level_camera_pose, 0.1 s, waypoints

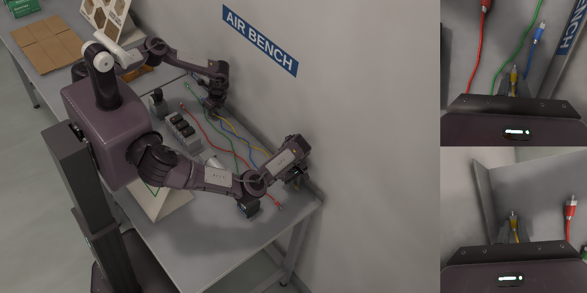R 310 1495 1003, 21 97 -6, -81 14 -58, 16. L -26 1496 1403, -13 98 13, 67 -1 74, 16. Base. Camera 1513, 1 78 63, 100 -1 0
R578874501521597494419514442016 L494874601487598513567499574016 B500500500

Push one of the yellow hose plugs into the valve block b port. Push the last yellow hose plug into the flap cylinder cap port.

R577874501522597494419514443001 L493874601486598512566500575000 B501500500
